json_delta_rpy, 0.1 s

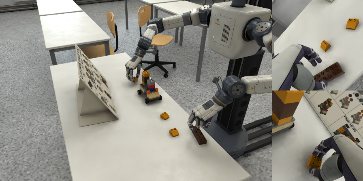R 618 -152 796, 0 0 -100, 94 33 0, 26, tips 15 26 124, 24 66 126, 6 67 125, -10 40 65, -21 39 59. L 549 400 819, 0 0 -100, -97 23 0, 43, tips 15 -17 124, 24 -76 125, 6 -76 125, -10 -40 66, -21 -40 59. Base. Camera 1066 959 1455, -32 -78 -53, -92 39 -2

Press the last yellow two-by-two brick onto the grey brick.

{"right": {"position": {"x": -1.1, "y": 10.6, "z": 20.1}, "rotation": {"roll": 0.0, "pitch": 0.0, "yaw": -1.5}, "grip": 0.11, "ring": {"ring_x": 0.0, "ring_y": 0.0, "ring_z": -1.2}, "little": {"little_x": 0.1, "little_y": 1.5, "little_z": -1.2}}, "left": {"grip": 0.46}}
